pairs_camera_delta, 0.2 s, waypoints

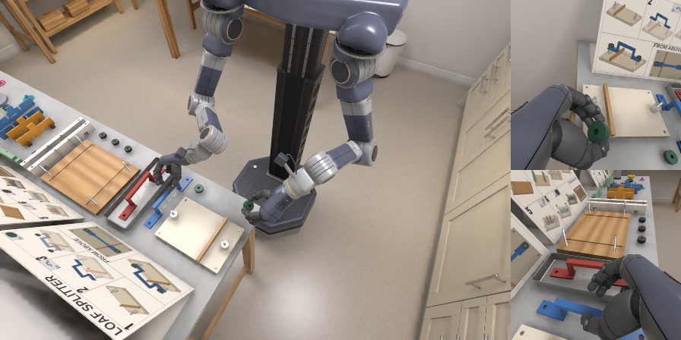R -293 47 864, -33 87 36, -85 -44 28, 30, tips 15 24 124, 24 69 125, 7 70 125, -10 40 66, -22 39 59. L -18 103 774, -66 7 75, 32 -87 37, 22, tips 15 -29 124, 23 -65 125, 5 -66 125, -10 -43 56, -22 -42 51. Base. Camera 847, 1 -55 -84

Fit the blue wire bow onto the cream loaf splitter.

R: position x=-1 y=+5 z=+5 rotation rx=+0.5 ry=+0.0 rz=-0.6 grip=-1 thumb thumb_x=+0 thumb_y=+0 thumb_z=+0 ring ring_x=+0 ring_y=+0 ring_z=-1 little little_x=+1 little_y=-1 little_z=+0 | L: position x=+0 y=+0 z=+0 rotation rx=-0.1 ry=+0.0 rz=+0.0 grip=-15 thumb thumb_x=+3 thumb_y=-25 thumb_z=-9 index index_x=-2 index_y=+13 index_z=-4 middle middle_x=+0 middle_y=+13 middle_z=-5 ring ring_x=+0 ring_y=+1 ring_z=+0 little little_x=+0 little_y=+0 little_z=+0 | base forward=+0 left=+0 turn_left=+0.0
